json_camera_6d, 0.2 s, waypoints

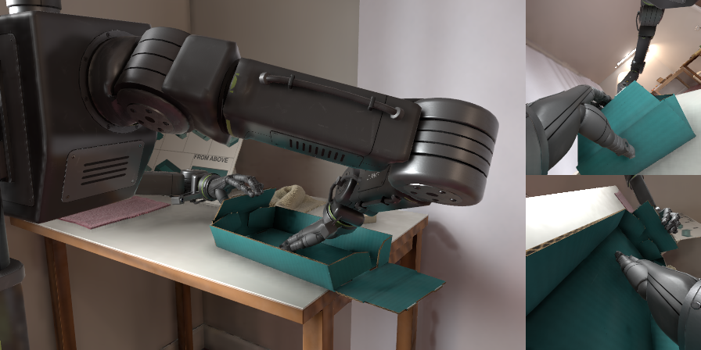R 98 179 889, 6 95 30, -67 -18 72, 25, tips 46 87 62, 23 121 81, 4 129 85, -15 122 82, -33 103 71. L -39 70 1009, 58 66 -47, -38 73 56, 77, tips 12 5 105, 17 -84 105, 3 -84 105, -10 -83 102, -23 -84 88. Base. Camera 1082, -1 -98 -20
{"right": {"position": [0.098, 0.179, 0.889], "rotation": [-0.737, 0.241, -0.632, -0.674, -0.184, 0.716], "gripper": 0.025, "thumb": [0.046, 0.087, 0.062], "index": [0.023, 0.121, 0.081], "middle": [0.004, 0.129, 0.085], "ring": [-0.015, 0.122, 0.082], "little": [-0.033, 0.103, 0.071]}, "left": {"position": [-0.039, 0.070, 1.009], "rotation": [-0.718, 0.147, -0.680, -0.383, 0.732, 0.563], "gripper": 0.077, "thumb": [0.012, 0.005, 0.105], "index": [0.017, -0.084, 0.105], "middle": [0.003, -0.084, 0.105], "ring": [-0.010, -0.083, 0.102], "little": [-0.023, -0.084, 0.088]}, "base": [0.000, 0.000, 0.000]}

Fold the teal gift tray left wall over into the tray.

{"right": {"position": [0.100, 0.186, 0.888], "rotation": [-0.733, 0.234, -0.639, -0.675, -0.137, 0.725], "gripper": 0.011, "thumb": [0.047, 0.087, 0.062], "index": [0.023, 0.120, 0.082], "middle": [0.006, 0.107, 0.103], "ring": [-0.015, 0.122, 0.082], "little": [-0.033, 0.103, 0.071]}, "left": {"position": [-0.042, 0.068, 1.012], "rotation": [-0.718, 0.151, -0.679, -0.373, 0.740, 0.559], "gripper": 0.066, "thumb": [0.012, -0.002, 0.107], "index": [0.017, -0.081, 0.107], "middle": [0.003, -0.082, 0.105], "ring": [-0.010, -0.080, 0.102], "little": [-0.023, -0.080, 0.090]}, "base": [0.000, 0.000, 0.000]}
